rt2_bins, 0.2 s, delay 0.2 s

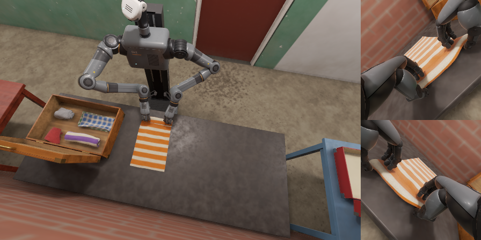R 409 12 793, 16 3 -99, 98 14 17, 33, tips 16 22 123, 26 72 125, 6 72 125, -15 72 121. L 414 166 793, 14 -4 -99, -95 29 -15, 33, tips 17 -22 123, 26 -72 125, 6 -72 125, -15 -72 121. Base. Camera 928 272 1999, -39 -1 -92, -8 100 3

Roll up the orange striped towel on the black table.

0 128 128 123 128 128 128 164 128 128 128 128 128 128 128 128 128 128 128 128 128 128 123 128 128 128 166 128 128 128 128 128 128 128 128 128 128 128 128 128 128 128
